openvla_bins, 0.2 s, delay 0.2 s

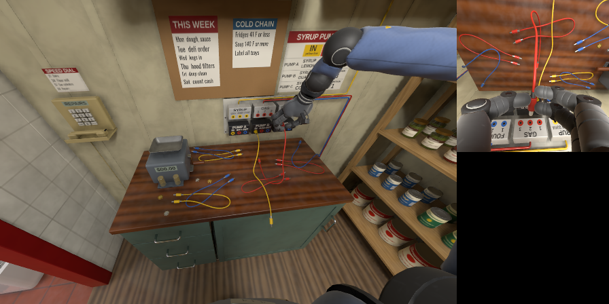R 260 -118 721, -11 43 89, -99 2 -14, 5, tips 0 -15 158, 15 12 160, -15 14 160. Base. Camera 1602, 0 -76 -65

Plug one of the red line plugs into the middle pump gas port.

127 100 99 162 124 129 0 128 128 128 128 128 128 128 128 128 128 128 128
